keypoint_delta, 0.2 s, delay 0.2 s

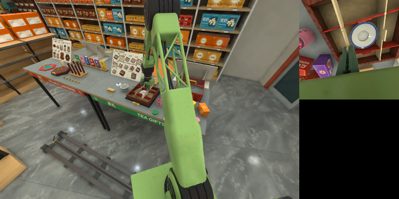R -14 668 831, 1 100 3, -88 0 48, 3. Base. Head -16 43. Camera 746, 0 69 73, 100 0 0

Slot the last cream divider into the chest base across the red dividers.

R501509500497500502504500498 B500500500
